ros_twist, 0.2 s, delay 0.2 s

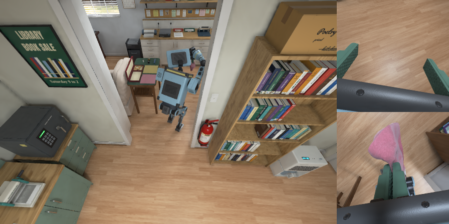R 560 -13 233, 8 -11 -99, 0 -99 11, 3. L 655 205 191, 76 -11 -64, -14 -99 -1, 108. Base. Camera -1356 -705 1430, 55 33 -77, 50 -87 -2

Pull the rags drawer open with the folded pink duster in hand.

right_twist: {linear: {x: 0.000, y: 0.000, z: 0.000}, angular: {x: 0.00, y: 0.00, z: 0.00}}
right_gripper: {position: 0.000}
left_twist: {linear: {x: 0.000, y: 0.000, z: 0.000}, angular: {x: 0.00, y: 0.00, z: 0.00}}
left_gripper: {position: 0.108}
cmd_vel: {linear: {x: 0.230, y: -0.009}, angular: {z: 0.12}}
